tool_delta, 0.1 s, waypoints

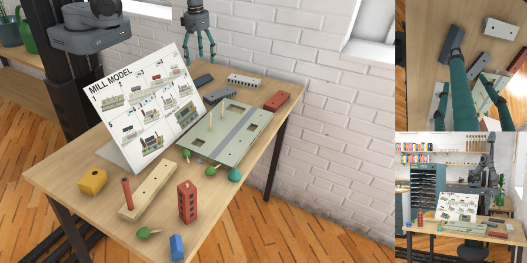R 13 509 1165, 10 99 -3, 88 -8 46, 103. Base. Camera 650, 0 61 79, 100 0 0

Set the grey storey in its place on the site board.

R485504506501501519500
